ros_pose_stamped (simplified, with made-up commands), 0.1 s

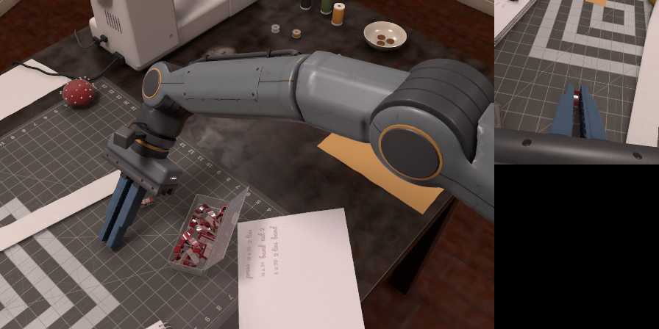R 397 730 921, -50 44 -75, 67 75 -1, 9. Camera -87 519 1682, 64 -2 -77, -3 -100 0
pose: {position: {x: 0.3967, y: 0.7296, z: 0.9207}, orientation: {x: -0.335, y: -0.873, z: -0.124, w: 0.332}}
gripper: {position: 0.0094}

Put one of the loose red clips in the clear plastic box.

pose: {position: {x: 0.3967, y: 0.7297, z: 0.9204}, orientation: {x: -0.335, y: -0.873, z: -0.124, w: 0.332}}
gripper: {position: 0.0063}
